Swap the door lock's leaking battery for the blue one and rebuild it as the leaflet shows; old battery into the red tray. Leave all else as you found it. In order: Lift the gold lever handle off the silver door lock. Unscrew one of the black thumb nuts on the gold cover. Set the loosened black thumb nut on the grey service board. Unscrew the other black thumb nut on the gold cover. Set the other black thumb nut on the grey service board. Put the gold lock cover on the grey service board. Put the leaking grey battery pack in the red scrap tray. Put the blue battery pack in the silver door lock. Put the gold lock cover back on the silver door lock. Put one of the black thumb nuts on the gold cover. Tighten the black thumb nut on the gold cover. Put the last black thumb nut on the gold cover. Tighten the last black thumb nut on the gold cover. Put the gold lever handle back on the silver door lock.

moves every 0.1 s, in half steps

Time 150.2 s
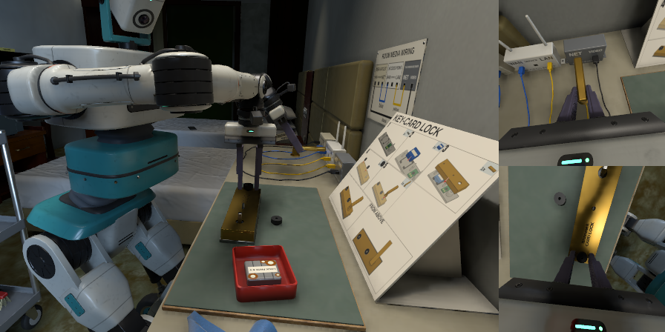C517 R503570433500600500400500500033e476500362 L550559499557582494490500401022e473508567

R500500500500412500500
R500500500500394500500
R500500500500392500500
R500500500500392500500
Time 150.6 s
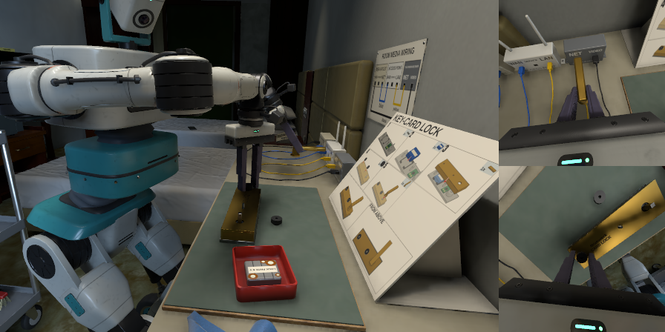C517 R503570433500600500426500432033e476501362 L550559499557582494490500401022e473508567

R500500500500392500500
R500500500500390500500
R500500500500390500500
R500500500500392500500
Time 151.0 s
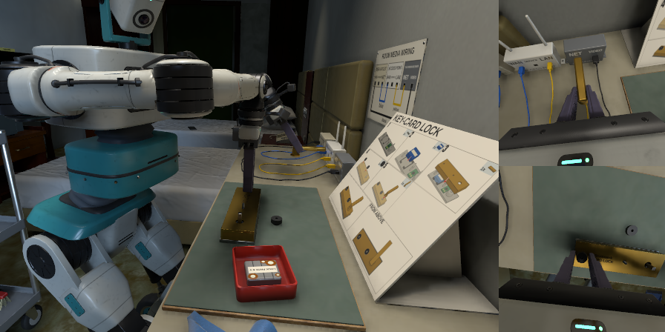C517 R503570433500600500501500400033e476502363 L550559499557582494490500401022e473508567

R500500500500392500500
R500500500500390500500
R500500500500390500500
R500500500500392500500
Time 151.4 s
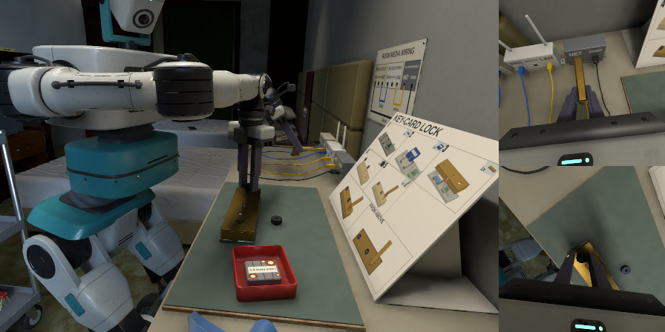C517 R503570433500600499575500434033e476503363 L550559499557582494490500401022e473508567

R500500500500392500500
R500500500500392500500
R500500500501392501500
R500500500501390501500
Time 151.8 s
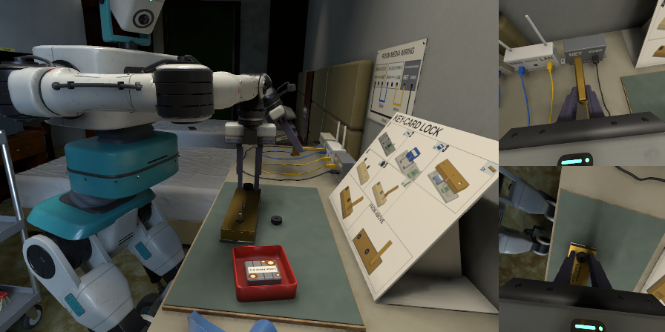C517 R503570433500600500599500511033e476504362 L550559499557582494490500401022e473508567

R500500500500390500500
R500500500500392500500
R500500500500392500500
R500500500500392500500
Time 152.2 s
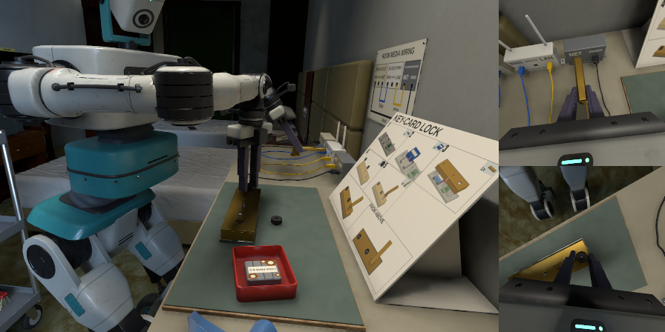C517 R503570433500600500558500581033e476504362 L550559499557582494490500401022e473508567

R499500499500390500500
R500500500500390500500
R500500500500392500487
R500500500500392500500
